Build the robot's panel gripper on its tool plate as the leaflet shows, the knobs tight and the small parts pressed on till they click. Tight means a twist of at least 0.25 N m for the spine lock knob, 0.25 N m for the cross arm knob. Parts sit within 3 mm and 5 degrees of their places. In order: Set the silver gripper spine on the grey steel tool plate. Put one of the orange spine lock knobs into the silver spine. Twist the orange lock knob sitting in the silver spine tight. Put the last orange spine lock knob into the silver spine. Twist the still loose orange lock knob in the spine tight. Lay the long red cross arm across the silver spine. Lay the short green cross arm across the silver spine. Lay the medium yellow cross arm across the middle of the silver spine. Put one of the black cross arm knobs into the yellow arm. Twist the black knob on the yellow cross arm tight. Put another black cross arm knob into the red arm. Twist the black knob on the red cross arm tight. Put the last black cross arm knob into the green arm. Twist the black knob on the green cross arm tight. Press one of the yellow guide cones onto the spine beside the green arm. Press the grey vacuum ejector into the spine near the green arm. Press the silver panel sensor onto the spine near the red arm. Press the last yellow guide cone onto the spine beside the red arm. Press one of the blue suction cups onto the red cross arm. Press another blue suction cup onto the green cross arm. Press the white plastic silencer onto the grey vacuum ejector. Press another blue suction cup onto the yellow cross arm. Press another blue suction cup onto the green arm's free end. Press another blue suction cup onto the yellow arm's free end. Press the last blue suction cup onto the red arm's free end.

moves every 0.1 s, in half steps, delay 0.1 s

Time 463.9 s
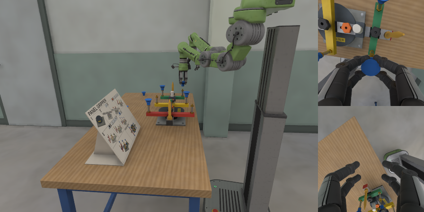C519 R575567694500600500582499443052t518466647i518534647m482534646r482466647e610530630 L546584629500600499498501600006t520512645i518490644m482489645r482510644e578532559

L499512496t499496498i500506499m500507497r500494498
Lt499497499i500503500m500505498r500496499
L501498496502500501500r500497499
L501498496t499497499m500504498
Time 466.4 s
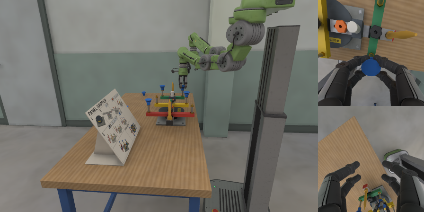C519 R575567694500600500582499443052t518466647i518534647m482534646r482466647e610530631 L546591629500600500498500600007t519513646i518490644m482489645r482511644e578537558

Lt499492497i500511496m500509497r500489497
Lt499491496i500512495m500510496r500488496
Li500513495m500511496r500487496
Li500512495r500488496
R506504500 L502508494498500499500t500496498i500506498m500505498r500494498
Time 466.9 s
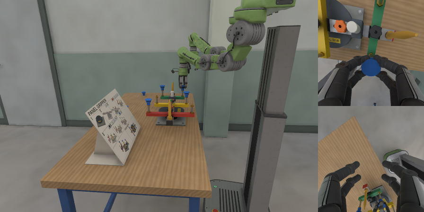C519 R575567694500600500582500443052t518466647i518534647m482534646r482466647e610530631 L546592629500600500498500600007t519513645i518490644m482489645r482511644e578537558

R516514503 L501500496t500501500i500500501m500500501r500500501
R534534511501498503500 L501496496t500501500i500499500m500499500r500501500
R553556517 L503496497t500502500i500498500m500498500r500502500
R573574523 L503496497t500502500i500497500m500498500r500503500
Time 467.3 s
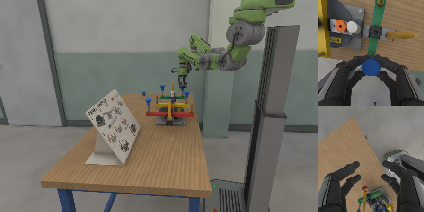C519 R579572696499600500583500444052t518466647i518534647m482534646r482466647e613535630 L546591629501600499498501600009t520515646i518490644m482488645r482511644e577536559

R584586526 L503494497t500503500i500495501m500496500r500504501
R590590528501500498500 Lt499510501i500486502m500488501r500513502
R592594529501498498500 L501492496t499517500i500481502m500481501r500521502
R591596531 L501484496t499516500i500485502m500485501
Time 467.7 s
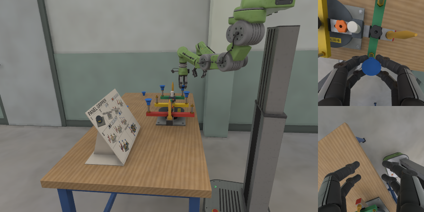C519 R594587701499600499583500444052t518466647i518534647m482534646r482466647e618544631 L546591629500600499498501600019t520519646i518484645m482484645r482516645e578536559

R590596532 L501472498t499507500r500509501
R587588531 L499460491
R578578526 L495450482500498500500t500500501i500497500m500497500r500500501
R561560519 L487448456500492500500i500497500
